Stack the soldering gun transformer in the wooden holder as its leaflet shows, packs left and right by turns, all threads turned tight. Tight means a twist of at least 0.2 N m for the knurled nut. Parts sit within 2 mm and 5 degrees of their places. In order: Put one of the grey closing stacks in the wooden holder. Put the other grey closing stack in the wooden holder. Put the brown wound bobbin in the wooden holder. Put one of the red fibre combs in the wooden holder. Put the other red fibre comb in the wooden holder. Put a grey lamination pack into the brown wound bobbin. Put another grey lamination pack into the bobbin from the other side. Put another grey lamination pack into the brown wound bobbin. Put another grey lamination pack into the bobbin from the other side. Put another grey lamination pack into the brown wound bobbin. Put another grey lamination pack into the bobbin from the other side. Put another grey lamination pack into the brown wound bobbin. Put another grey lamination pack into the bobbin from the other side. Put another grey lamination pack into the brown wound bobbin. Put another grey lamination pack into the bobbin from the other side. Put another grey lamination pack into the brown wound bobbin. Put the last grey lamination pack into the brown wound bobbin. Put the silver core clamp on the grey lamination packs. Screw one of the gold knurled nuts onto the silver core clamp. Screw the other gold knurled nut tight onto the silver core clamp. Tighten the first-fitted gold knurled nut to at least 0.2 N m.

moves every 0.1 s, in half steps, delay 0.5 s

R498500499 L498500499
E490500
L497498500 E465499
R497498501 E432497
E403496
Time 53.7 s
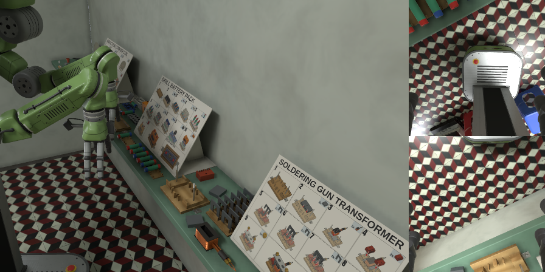C528 R427649483500600500493500600126t518426647i518574647m482574647r482426647e359614458 L421649542500600500507500400126t518574647i518426647m482426647r482574647e350614554

E388496
E394496
E418497
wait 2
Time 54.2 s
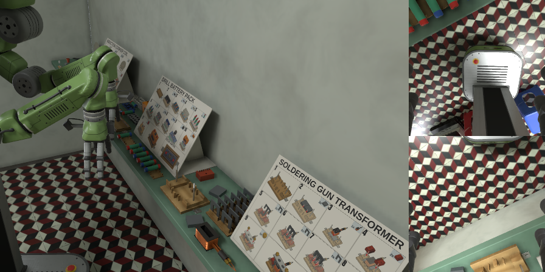C528 R426649483500600500493500600126t518426647i518574647m482574647r482426647e359614458 L421649542500600500507500400126t518574647i518426647m482426647r482574647e350614554

hold
hold
hold
hold
hold
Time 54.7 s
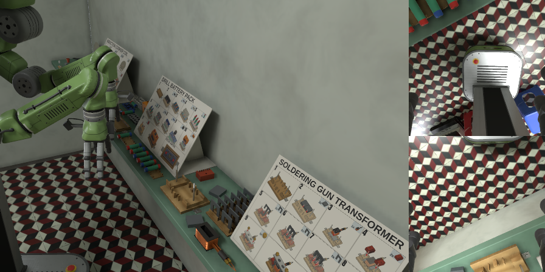C528 R426649483500600500493500600126t518426647i518574647m482574647r482426647e359614458 L421649542500600500507500400126t518574647i518426647m482426647r482574647e350614554

B501499501
B504493507
B509483516
B515473526
B521464534
B526457541
B530451546
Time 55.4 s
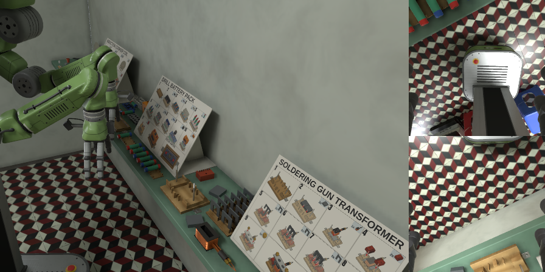C528 R427649483500600500492500600126t518426647i518574647m482574647r482426647e360614457 L421649542500600500508500400126t518574647i518426647m482426647r482574647e351614554

B533447551
L502502502 B534445553
B534444554
B534445553
B532448551
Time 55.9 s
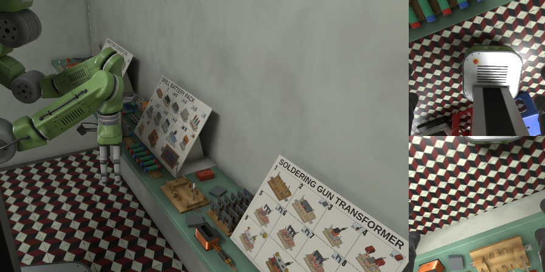C528 R443649477500600500479500598126t518426647i518574647m482574647r482426647e380614442 L429649534500600500521500402126t518574647i518426647m482426647r482574647e358614537

B529452547
B525458541
B521465534
B516473525
B510483516
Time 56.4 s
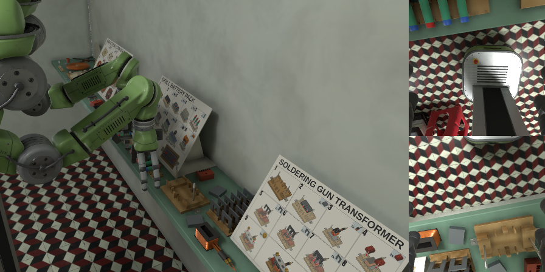C528 R468649472500600500460500592126t518426647i518574647m482574647r482426647e413614426 L444649526500600500540500409126t518574647i518426647m482426647r482574647e373614514

B504493507
hold
hold
R497498501
hold
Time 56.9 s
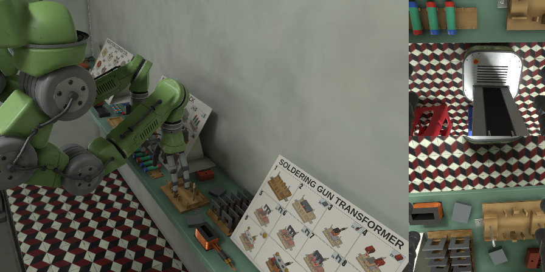C528 R484650472500600500449500586126t518426647i518574647m482574647r482426647e434614420 L453649522500600500551500414126t518574647i518426647m482426647r482574647e383614503

hold
hold
hold
hold
hold
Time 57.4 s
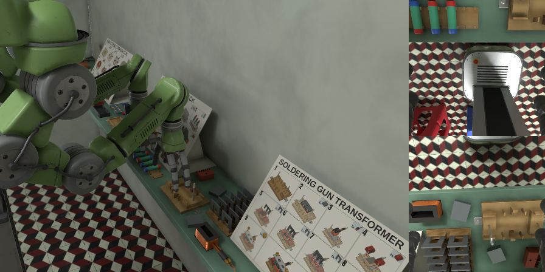C528 R483649473500600500449500586126t518426647i518574647m482574647r482426647e434614420 L452649523500600500551500414126t518574647i518426647m482426647r482574647e383614503

E506500
E526500
E549500
E562500
E552500
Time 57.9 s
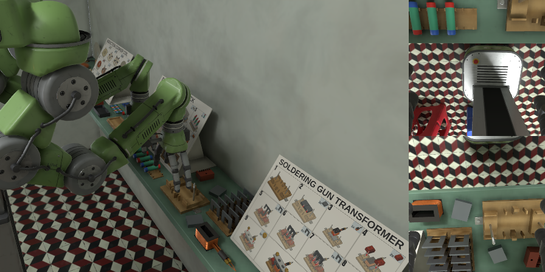C528 R483649472500600500449500586126t518426647i518574647m482574647r482426647e434614420 L452649523500600500551500414126t518574647i518426647m482426647r482574647e383614502

hold
hold
hold
hold
hold
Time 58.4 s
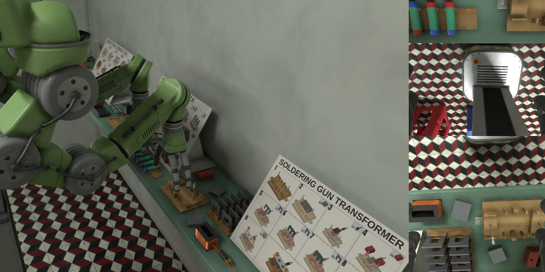C528 R483649472500600500449500586126t518426647i518574647m482574647r482426647e434614420 L452649523500600500551500414126t518574647i518426647m482426647r482574647e383614502

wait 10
R500500500 L500500503
R506504505500498500500t500506500i500494500m500494500r500506500 L510502522500498500500
R513510513500496500500t500512500i500489500m500489500r500511500 L523504548500494500500
R522520521500494500500t500511500i500489500m500489500r500511500 L529506574500490500500
R529526527500492500500t500509499i500490499m500490499r500510499 L528508591500488500500
R534528531500492500500t500506500i500489500m500489500r500511500 L515510601501484498500
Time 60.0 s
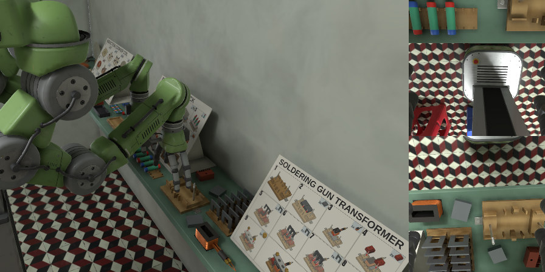C528 R483649472500600500449500586126t518426647i518574647m482574647r482426647e434614420 L452649523500600500551500414126t518574647i518426647m482426647r482574647e384614503

R534530534501492498500t500505500i500489500m500489500r500511500e528510529 L498512602501482498500
R533530533501490498500t500505500i500488500m500488500r500512500e525502526 L479512600501482498500
R533530533501490498500t500507500i500489498m500489498r500511498e527504527 L466512597501482498500e507500529
R533530533501492498500t500508500i500489493m500489493r500511493e516502516 L453514591503482500500e499502526
R534530534501490498500t500508500i500488487m500488487r500512487 L445514587503480500500
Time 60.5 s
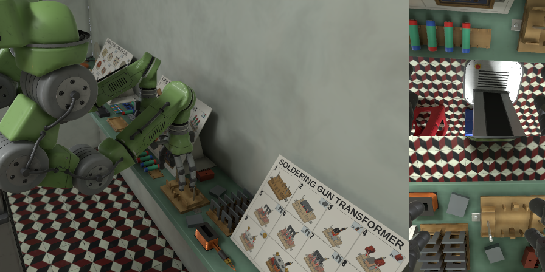C528 R489654478499600500445500583102t518440647i518559647m482559647r482441647e440618426 L458651540499600499557500418126t518574647i518426647m482426647r482574647e395614509

R536530535501490498500t500509497i500490486m500490486r500510486 L438514584503480500500
R537530534501490498500t500509493i500496493m500496493r500504493 L437514578503482500500e489498522
R536532532501490498500t500509490i500498496m500498496r500502496 L445512566503484500500
R536530532501492498500t500507491 L456506549503488500500
R534530531501492498500 L474504525502494501500
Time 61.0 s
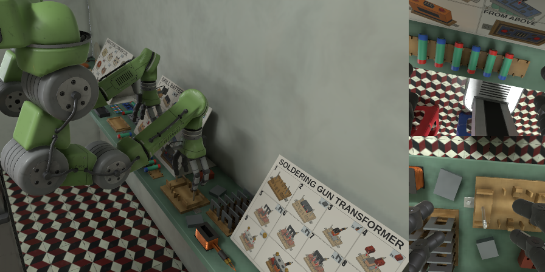C528 R499663487500600500438500578073t518451647i518540642m482540642r482460642e448618434 L451655567500600499571499429126t518574647i518426647m482426647r482574647e397615518

R534530531501490498500t500503495
R537532531501490498500t500503496
R537530531501490498500t500503501i500495499m500495499r500505499
R536530532501490498500t500499502i500500499m500500499r500500499
R534532531503492500500t500500499i500499500m500499500r500501500
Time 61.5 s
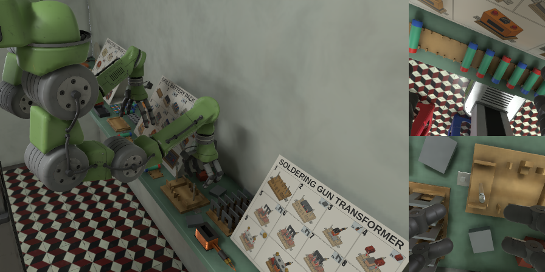C528 R509672497499600499431500573051t518465636i518532631m482532631r482468631e457619443 L437659585501600500580499440126t518574647i518426647m482426647r482574647e395615523

R531534528504492498500t500500496i500502500m500502500r500498500 L498498499
R526534525503492497500t500501497
R517530514
R506522505501498498500
R501512498
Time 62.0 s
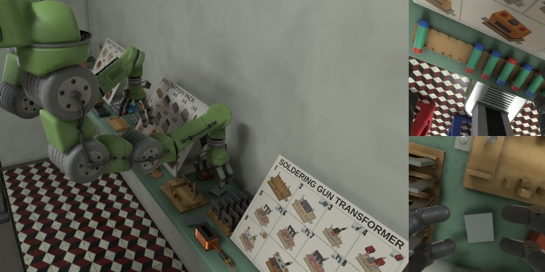C528 R519680506499600499425500566047t518467634i518530630m482530630r482470630e466618452 L436659585500600500580500440126t518574647i518426647m482426647r482574647e395615523

R500502497
hold
hold
hold
hold
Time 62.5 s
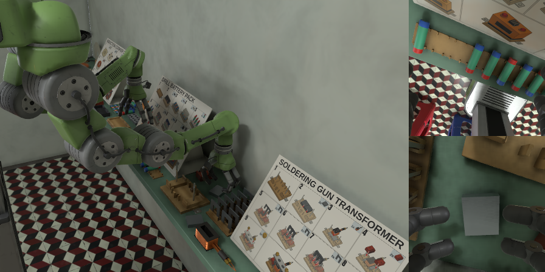C528 R524688511500600499422500562048t518468631i518532630m482532630r482468630e470618456 L436659585500600500580500440126t518574647i518426647m482426647r482574647e395615523

hold
R498498496 L498496496
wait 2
L500498497
hold
R498500499
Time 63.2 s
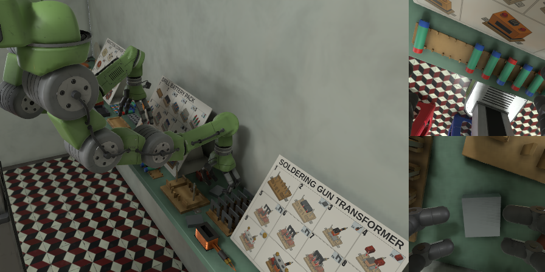C528 R524688511500600500422500562048t518468631i518532630m482532630r482468630e470618456 L436659585500600500580500440126t518574647i518426647m482426647r482574647e395615523

R494510501
R492520504
R492524504
R496520502t500502500i500498500m500498500r500502500
R498512499t500508500i500492500m500492500r500508500
R498504499t500501500i500497499m500497499r500503499e502512501 Le502498501
Rt500508497i500486495m500486495r500514495
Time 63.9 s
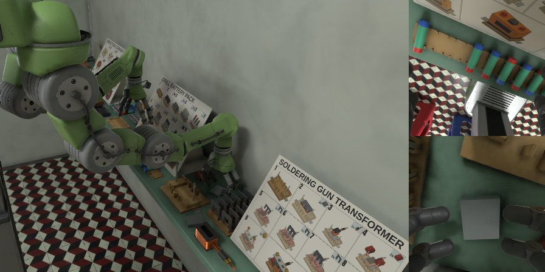C528 R523691512500600500422500562048t518468631i518532630m482532630r482468630e469619456 L436659585500600500580500440126t518574647i518426647m482426647r482574647e395615523

Rt500499500i500497501m500500501r500503501
Rt500501499i500498500m500498500r500502500
Rt500503499i500495499m500495499r500506499
hold
Rt500504499i500494498m500494498r500507498
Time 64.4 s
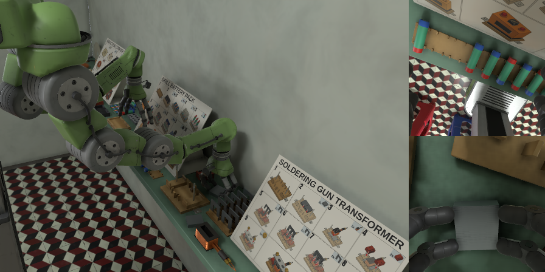C528 R523694512500600500422500562037t518472630i518526629m482526629r482474629e469621457 L436659585500600500580500440126t518574647i518426647m482426647r482574647e395615523

Ri500493497m500493497r500507497
Rt500505498i500492497m500492497r500508497
Rt500506498m500491496r500509496
Ri500490496m500490496r500510496
Rt500507498m500489496r500511496
R498494496i500489495m500488495r500512495
R498486496t500508497i500488495m500487495r500513495
R501472498i500487494r500514494
R501458498t500509496i500486494m500486494
R497432497m500485494r500515493
R494410495500502500500t500510495i500484493m500484493r500516492
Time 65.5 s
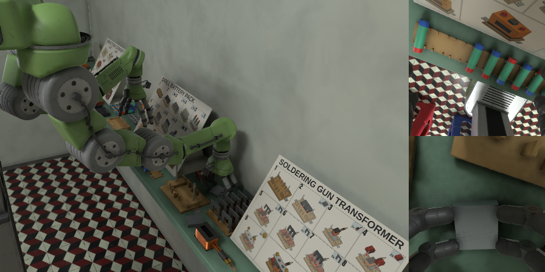C528 R522694512500600500422500562036t518473630i518525630m482526630r482474630e469621457 L436659585500600500580500440126t518574647i518426647m482426647r482574647e395615523

R484400492500506500500
R472406484499510502500t500511495i500483492m500483492r500518492
R451422475499518502500
R430444465499526502500t500512494i500481491m500481491r500519490
R415472458499532502500
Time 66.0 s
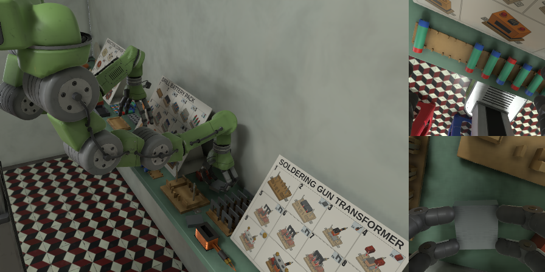C528 R522682512501600500422500563036t518473630i518525630m482526630r482474630e468618455 L437659585500600500580500440126t518574647i518426647m482426647r482574647e395615523

R414494457499534502500t500513494i500480490m500479490r500521489
R428510461499528502500t500514493i500479489
R448516472499520502500i500478489m500478489r500522488
R473514485499512502500
Rt500516492i500477487m500477488r500524487
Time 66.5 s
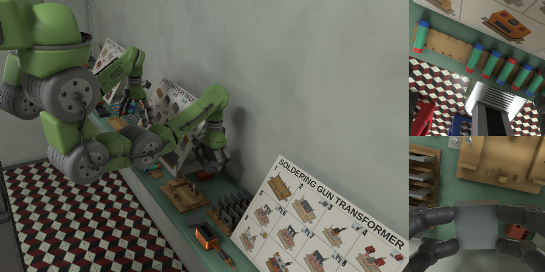C528 R510663506501600500433500574036t518473630i518525630m482526630r482474630e458617447 L436659585500600500580500440126t518574647i518426647m482426647r482574647e395615523

hold
Rt500517492i500475487m500475487r500525486
R497500497t500517491i500475486m500474486r500526485
R496518499t500518491i500474485
R497540500t500518490i500473484m500473485r500527484
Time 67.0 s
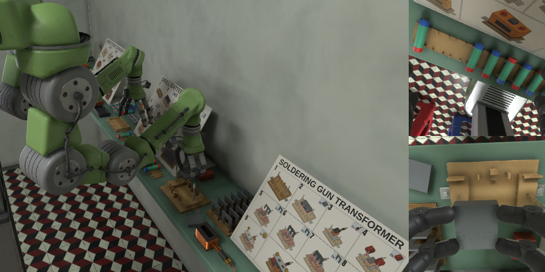C528 R496665499501600500449500586036t518473630i518525630m482526630r482474630e450622440 L436659585500600500580500440126t518574647i518426647m482426647r482574647e395615523

R497564503
R496578505t500519490i500472483m500472484r500529483
R495572503500498500500
R496552502t500520489i500471482m500471483r500530482
R498526499
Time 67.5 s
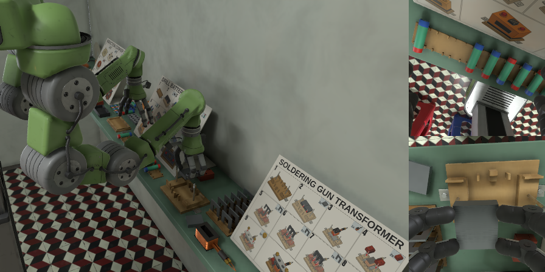C528 R496668499500600500449500586036t518473631i518525630m482526630r482474630e450625440 L436659585500600500580500440126t518574647i518426647m482426647r482574647e395615523

hold
hold
hold
R498504499t500519489i500472483m500472484r500529482
R498512499
